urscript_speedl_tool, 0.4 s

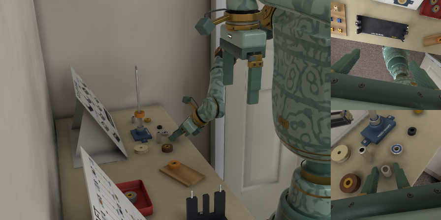R 7 651 1345, -70 65 30, 40 1 92, 33. L 139 252 731, -1 100 0, -24 -1 97, 110. Base. Camera 671, -2 37 93, 100 4 0

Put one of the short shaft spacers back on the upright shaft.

speedl(in_tool([-0.001, 0.000, 0.001, 0.00, 0.00, 0.00]), a=5) # right
rq_move(234) # right
speedl(in_tool([0.000, 0.000, 0.000, 0.00, 0.00, 0.00]), a=5) # left
rq_move(0) # left
set_base([0.000, 0.000, 0.000])
